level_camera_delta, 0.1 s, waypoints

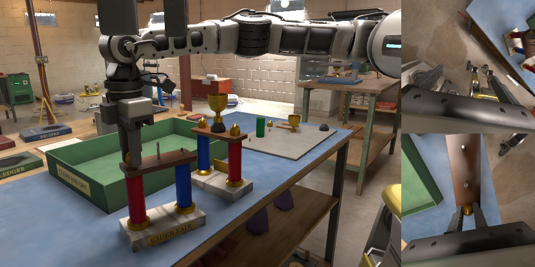R -140 213 532, -1 100 0, 65 0 -76, 23. L -35 -16 238, 0 100 0, 19 0 98, 110. Base. Camera 1245, -1 30 95, 100 3 0

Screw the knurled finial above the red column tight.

R501499500499559499496 L501500499 B500500500
